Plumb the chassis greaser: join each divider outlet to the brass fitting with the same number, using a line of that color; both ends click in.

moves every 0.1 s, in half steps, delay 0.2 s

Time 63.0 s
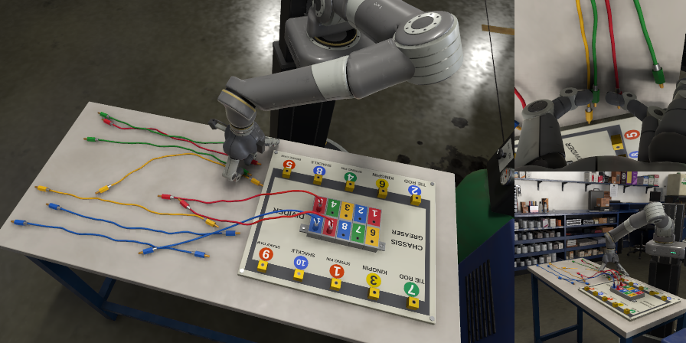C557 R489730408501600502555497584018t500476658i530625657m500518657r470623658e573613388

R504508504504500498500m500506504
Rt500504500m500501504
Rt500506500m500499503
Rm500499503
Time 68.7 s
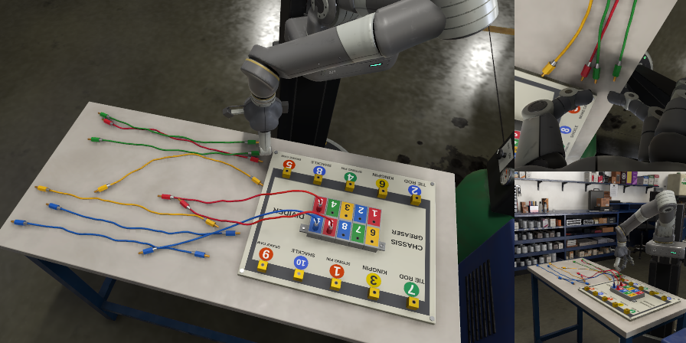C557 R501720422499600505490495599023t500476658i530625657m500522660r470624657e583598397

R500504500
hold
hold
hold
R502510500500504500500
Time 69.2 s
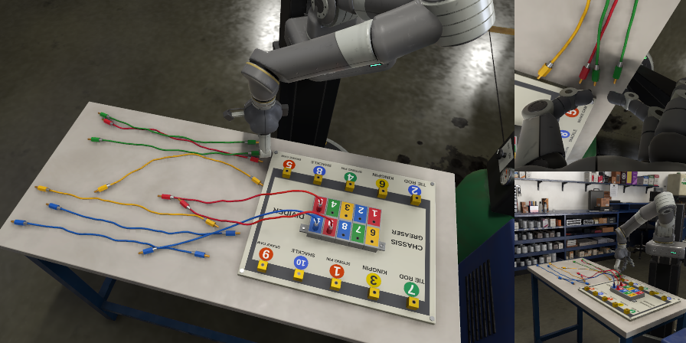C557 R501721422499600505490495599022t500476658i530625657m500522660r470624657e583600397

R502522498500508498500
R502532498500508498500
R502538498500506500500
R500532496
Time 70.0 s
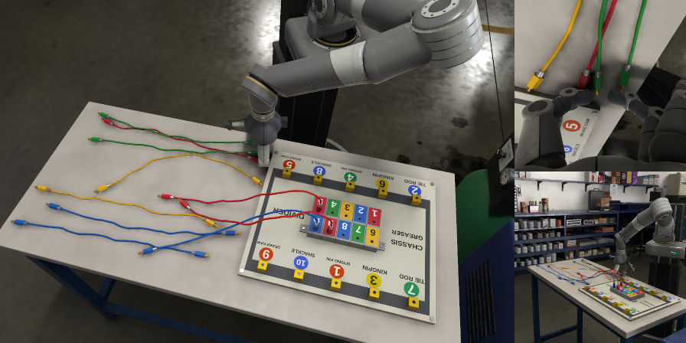C557 R500731420500600505497495600022t500476657i530625657m500522660r470624657e579608391

R474502499t500500501
R478502500
R486500501
R494500503
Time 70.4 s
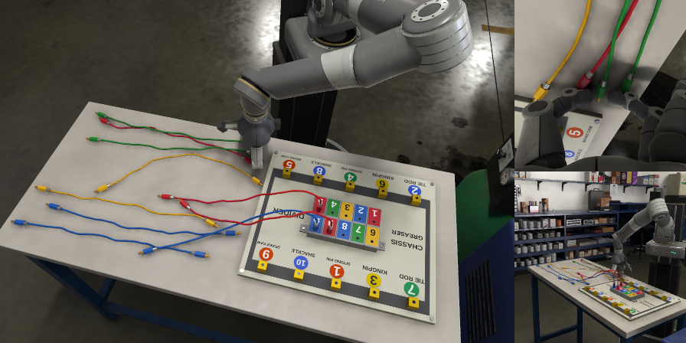C557 R495731419500600505497495600022t500476658i530625657m500522660r470624657e574608390

hold
hold
R500502500t500504500m500496500
Rt500505500m500495500
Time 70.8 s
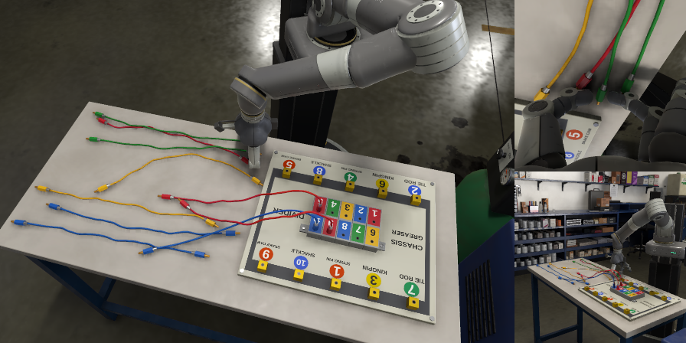C557 R495731419500600505497495600022t500476658i530625657m500522660r470624657e574608389

hold
Rt500504500m500495500
Rt500503500m500495500
Rt500503500m500495500
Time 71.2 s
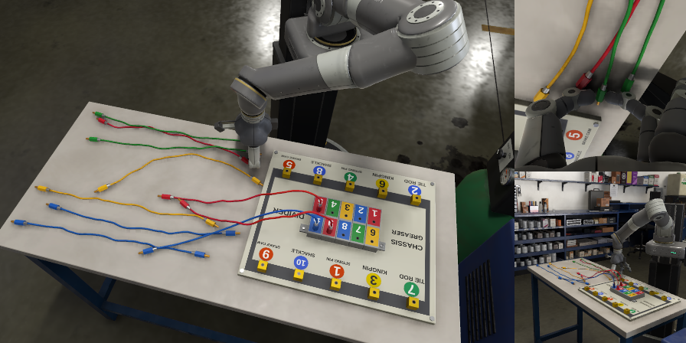C557 R495731420500600505497495600013t500481658i530625657m500517660r470624657e574609389

Rt500504500m500495500
Rt500500499m500498499r500499501
R500500500t500502498i500497503m500496497r500496504
R500494500i500495504r500494505
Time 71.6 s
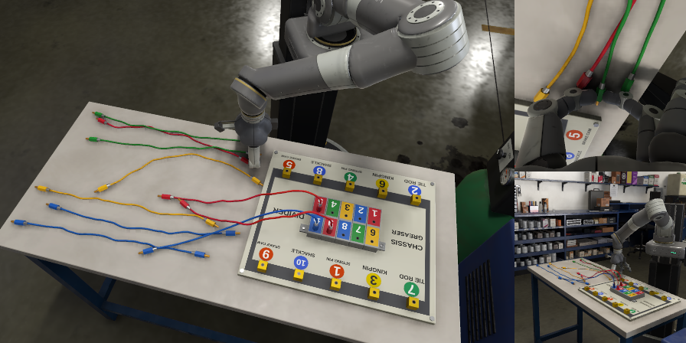C557 R495731419500600505497495600007t500483659i530625657m500514661r470624657e574609389

R500488500t500504498i500493506m500495498r500492506
R500480500t500503499i500492506m500496499r500492506
R500472500i500492506r500492506
R500472500i500492506r500492505
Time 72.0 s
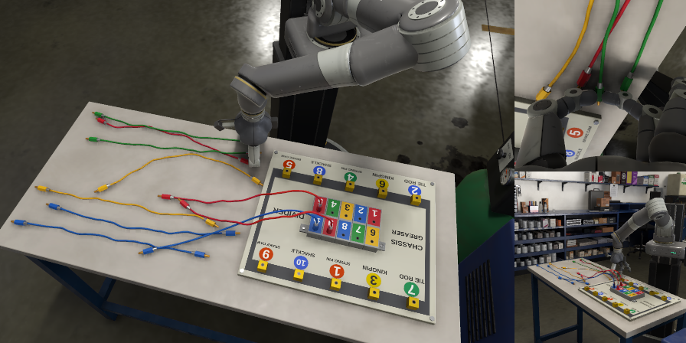C557 R495728419500600505497495600006t500483658i530617664m500512660r470615664e574606390

R500476500i500492505r500492505
R500488500i500493504r500492505
hold
R500500500i500495503r500496503
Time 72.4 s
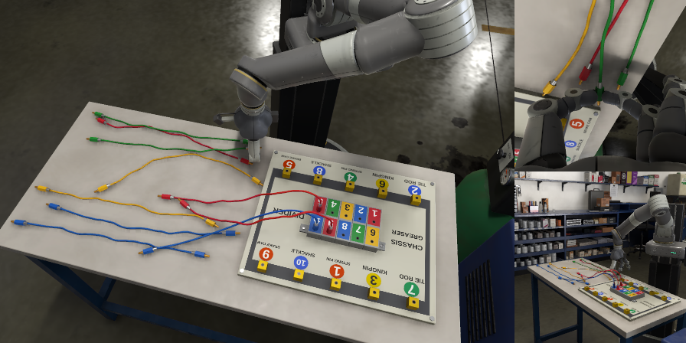C557 R495724419500600505497495600005t500483658i530607670m500512660r470606670e576603393

hold
R500500500
R500502498506500501500
R500504498512500501500
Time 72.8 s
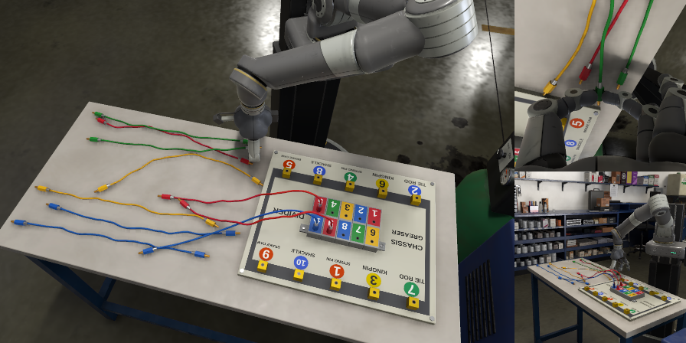C557 R495724420500600506497494600005t500483658i530603672m500512660r470603672e576603393

R502510498516500500500
R500516498514500503500
R500522500510500501500
R500526500t500502499m500497498
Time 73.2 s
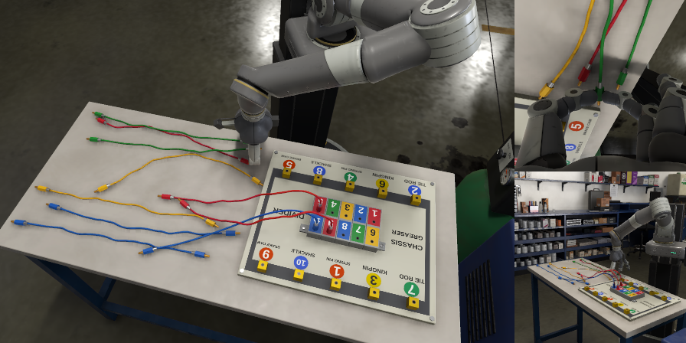C557 R495726419499599517497483599005t500483658i530603672m500512660r470603672e580609391

R498522500t500501500m500499500
R498514500t500499500m500501500
Rt500497500m500502500
R500504500t500496500m500504500
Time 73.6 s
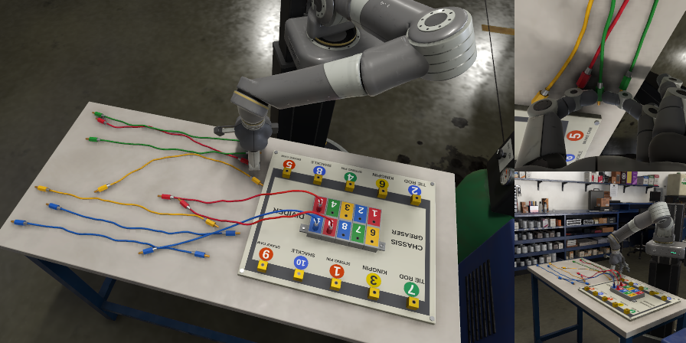C557 R495730419499598517497483598007t500483658i530603672m500513660r470603672e579613389

R500502500t500495500m500505500
R500498500498500500500t500492501i500510494m500507500r500510493
R500490500496500500500t500492501i500515490r500515490
R500480502492500501500t500493501i500516489r500516489
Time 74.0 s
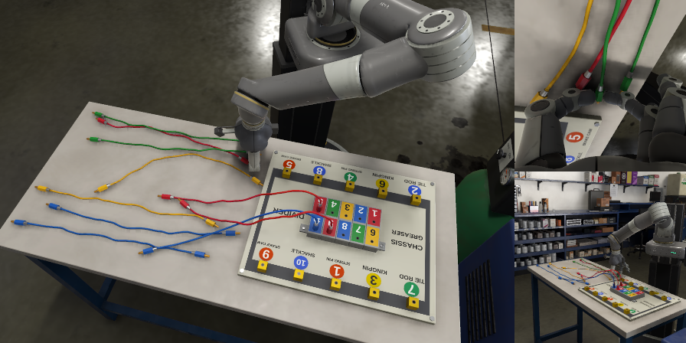C557 R495730419499599516497484599018t500477658i530608670m500519660r470607670e579612389

R500468502488500499500t500498500i500512490r500512491
R500462502486500499500t500501500i500508493r500508494
R500470502490500499500t500503500i500505496r500505496
R500482500492500499500
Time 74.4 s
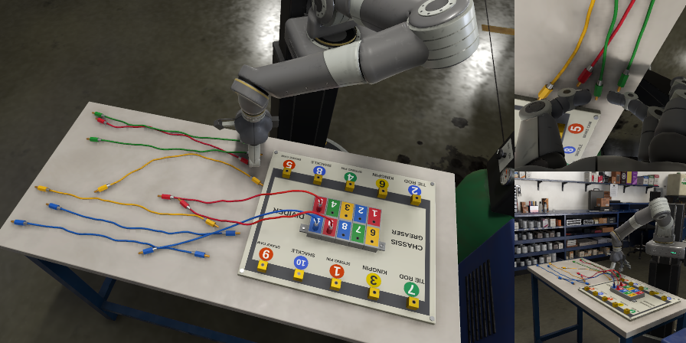C557 R495724419499600508497492600024t500474658i530621659m500521660r470622660e577604392

R500492500i500501499r500501499
R498496500
R500498500
Rr500502498
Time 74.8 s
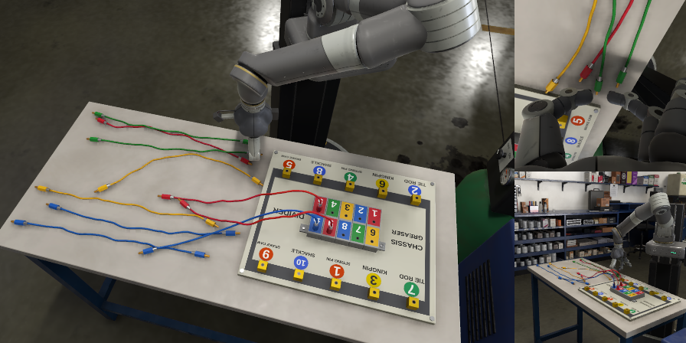C557 R495721420500600505497495600022t500476658i530624657m500521660r470623659e576600394

hold
hold
R498512502500498500500
R496526502e494526484
R496536502502498500500e492536481
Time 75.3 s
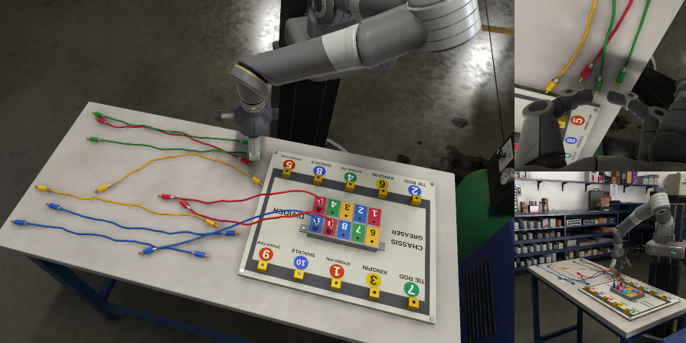C557 R495722419500600505496495600022t500476658i530624657m500521660r470622659e576601393

R498540502
R500532502
R500518502
hold
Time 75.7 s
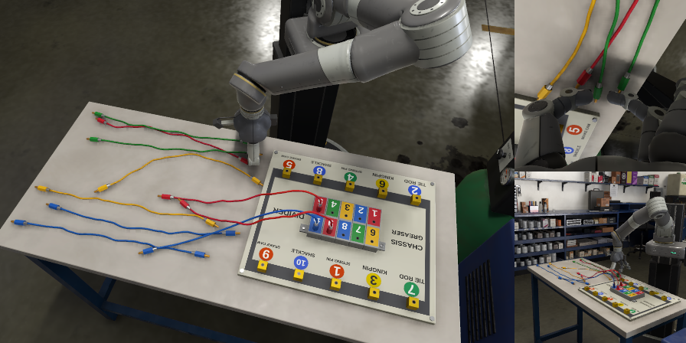C557 R494730420500600506495494600022t500476658i530624657m500521660r470622659e573608389

hold
hold
Rt500504500m500496500
R500502500t500505500m500495500
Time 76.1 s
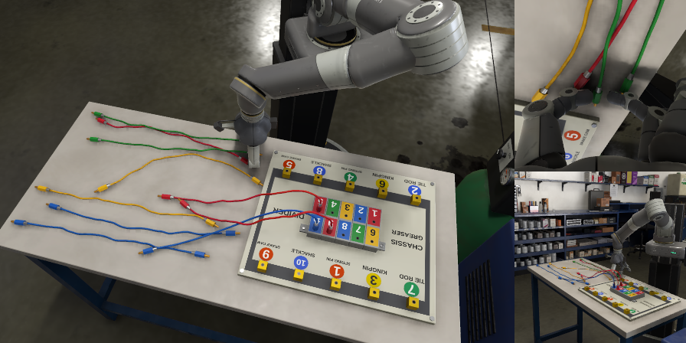C557 R494731420500600505495495600021t500476658i530624657m500521660r470622659e573609389

Rm500495500
Rt500504500m500495500
Rt500504500m500495500
Rm500495500
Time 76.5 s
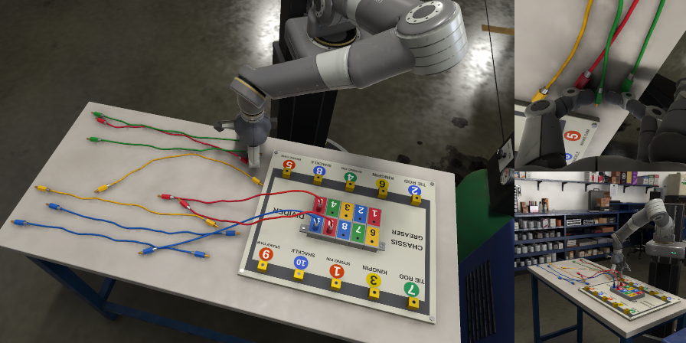C557 R494731420500600505495495600012t500480658i530624657m500516660r470622659e573609389

Rt500500499m500499499r500502498
Rt500502498i500497503m500496497r500500499
R500500500i500495505r500498502
R500494500t500503498i500493506m500495498r500497503
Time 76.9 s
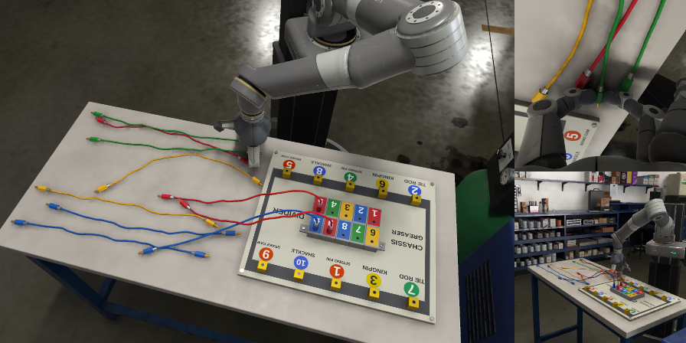C557 R494731420500600505495495600009t500482658i530624657m500514660r470621660e573609389

R500488500t500502499i500492506m500497499r500497503
R498478500i500493506r500496503
R500472500t500502499i500492506r500495503
R500474500i500492505r500497502
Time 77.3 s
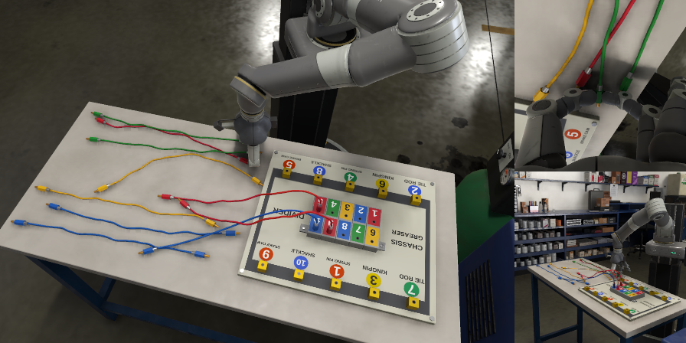C557 R494729420500600505495495600006t500482657i530616664m500512659r470617663e574606390

R500478500i500496503m500497499
R500488500i500497502
R500496500i500496502
Rt500503500i500498501
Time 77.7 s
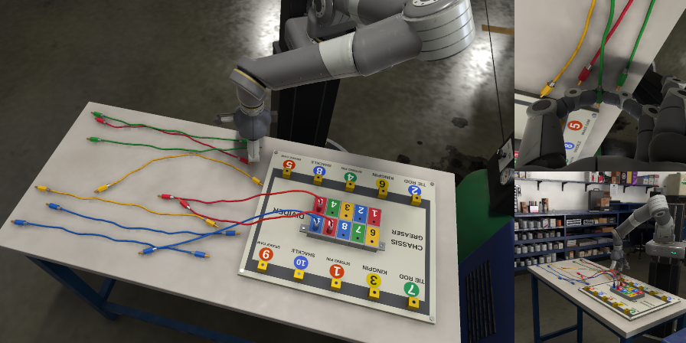C557 R494724420500600506495494600006t500483657i530610669m500512659r470609670e575603392

Ri500498501
R500498500t500503499i500498501m500496498
R500486496500500502500t500505497m500491496
R501470492500498504500t500507496i500496502m500489494r500502499
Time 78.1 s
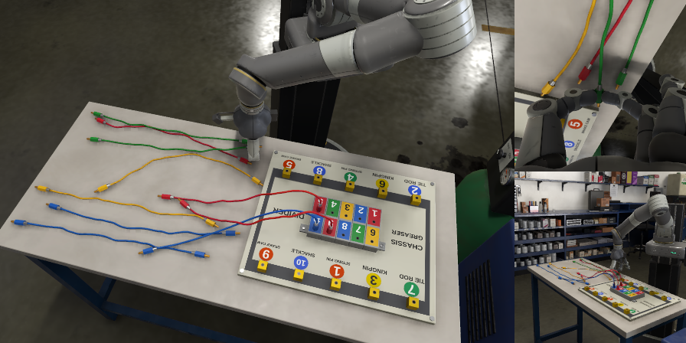C557 R494723420500600506495494600006t500483658i530606671m500512660r470609670e575603392

R504448481499498512500i500494503r500501500
R505434473500498522500t500508496i500494503m500488493
R509434465501496530500i500494503m500487493r500499501e617498561
R510440461501496534500t500510495i500495502m500484491
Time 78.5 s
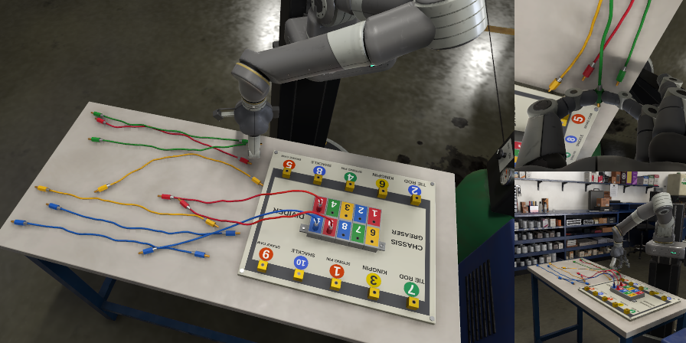C557 R494715417493600505495494600005t500483658i530601673m500512660r470610669e588599399

R512444457502496536500t500510494i500497501m500483490
R515450450502496540500t500511494i500501500m500482490r500501499
R518454442500494544500i500503499m500482489r500502499e621588582
R522456437501494548500t500512493i500504498m500481488e604576592
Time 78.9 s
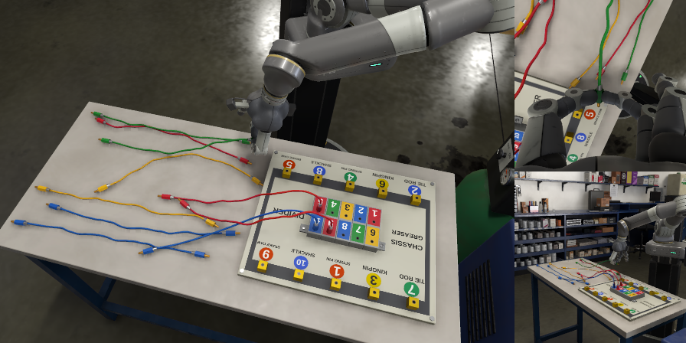C557 R496701408468595506494492599005t500484658i530596676m500512660r470608670e616609414

R529454431502494556500r500499500e599592605
R540454422500490564500t500513493i500502499m500480487r500499500e588620612
R558462420499488566500t500513492m500479486r500499500e572646615
R573474426498488564500t500514492r500496502e547656610
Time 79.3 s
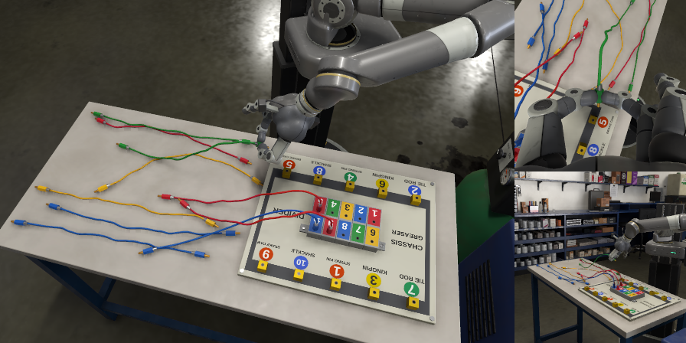C557 R501691394434575504493488599004t500484658i530600674m500512660r470608670e637629436

R586484433500490556500i500499500m500478485r500494503e524650598
R598492438500492544500t500514491i500498501m500477484r500493504e504634578
R599502444499494530500t500515491i500498501m500476484r500493503e495592553
R593514448500498516500i500498501m500476483r500494503e496542522
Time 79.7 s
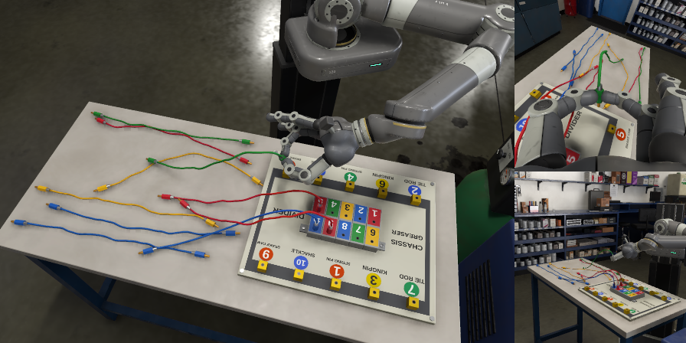C557 R521684376407536496491485598004t500484658i530599674m500512660r470603672e644661458

R578530456501500506500e498514504
R565546465t500516490i500497501m500474482r500497502e500500496
R544558479e500500496
R527566489e499496492
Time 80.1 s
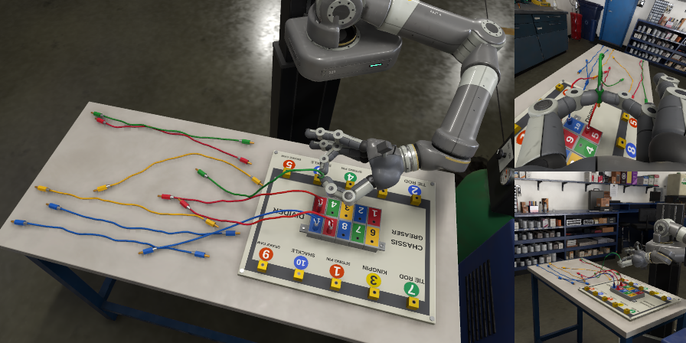C557 R538688367404528495490485598004t500484658i530598675m500512660r470598675e643667461

R512568495e499496490
R504564498i500499501r500498500e497504490
R502556500e499498492
R500546502e501488490
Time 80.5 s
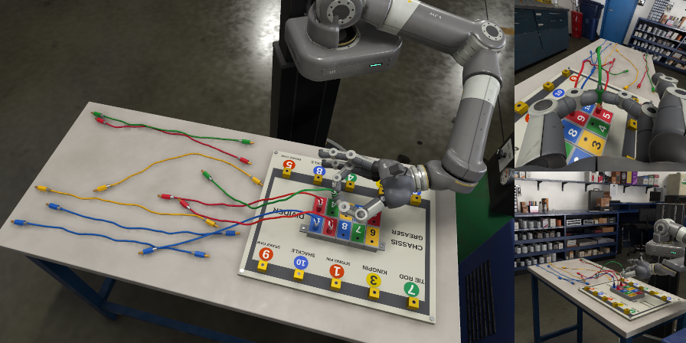C557 R543702364404528495491484598004t500484658i530596675m500512660r470596676e643667459

R500532500e501490492
R500520500e500500498
R500510500
R498506500
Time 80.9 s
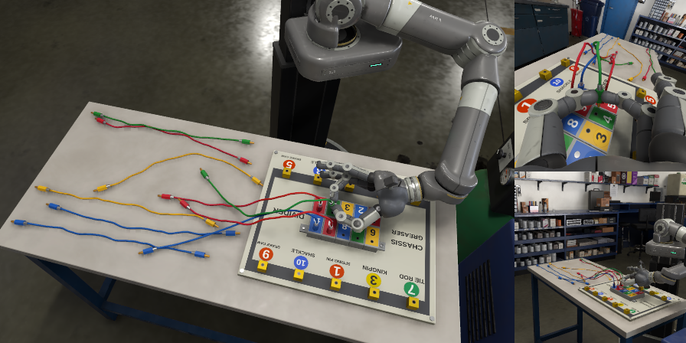C557 R543711365404528495491484598004t500484658i530595676m500512660r470594676e643667457

R498502500
hold
hold
hold
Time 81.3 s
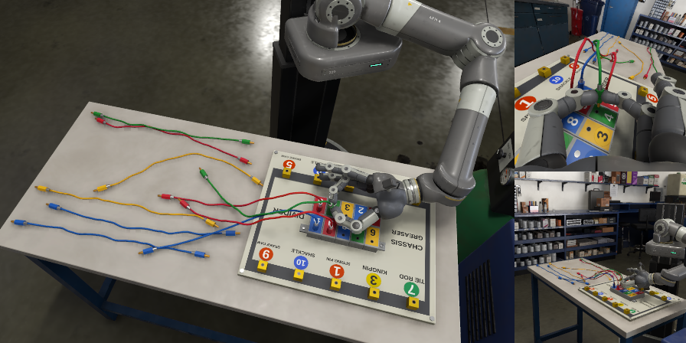C557 R543712365404528495491484598004t500484658i530595676m500512660r470594676e643667457

hold
R500502500
R502508498
R504514498e499496492
R504516500e499496494
R502514502e500500498
